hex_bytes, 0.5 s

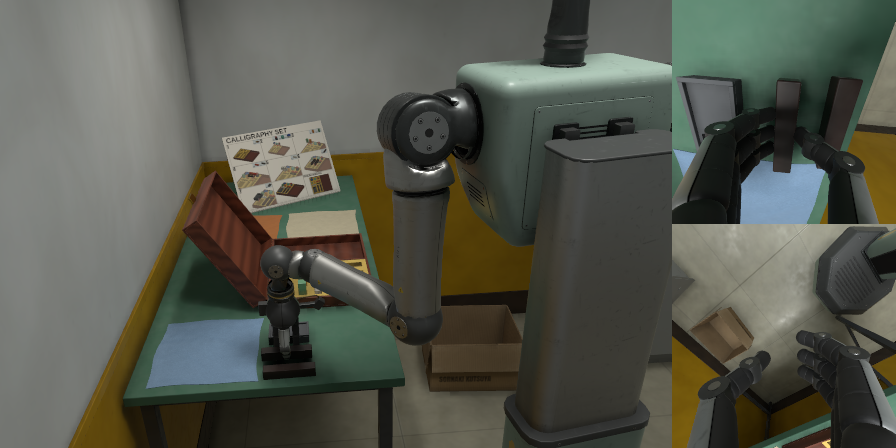R 506 701 1380, 0 100 0, -46 0 -89, 30, tips 0 -25 145, 23 23 147, 0 23 146, -23 23 146. L -149 825 1083, 0 100 4, 6 4 -100, 18, tips 0 19 145, 23 -17 146, 0 -17 147, -23 -17 147. Base. Camera 858, -2 42 91, 100 4 0

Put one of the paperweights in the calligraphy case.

800800800800800800C2C8008008008008008008008008008008008008B47375A2800800800F85800800800800800800800800800800800800800800800
